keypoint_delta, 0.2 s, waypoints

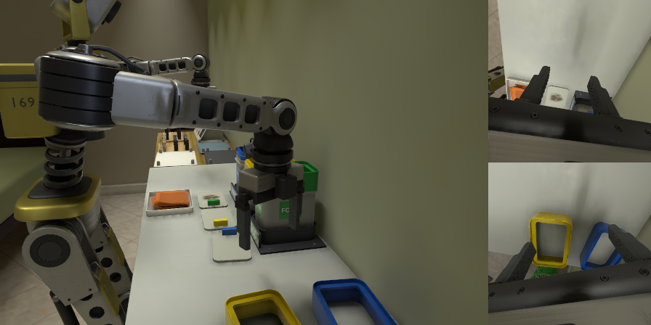R 48 291 571, 0 100 0, 78 0 63, 110. L -164 205 1377, 0 100 0, 98 0 22, 58. Base. Camera 457, 0 27 96, 100 0 0

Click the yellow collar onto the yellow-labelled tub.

R495530460488500516511500482 L500500500
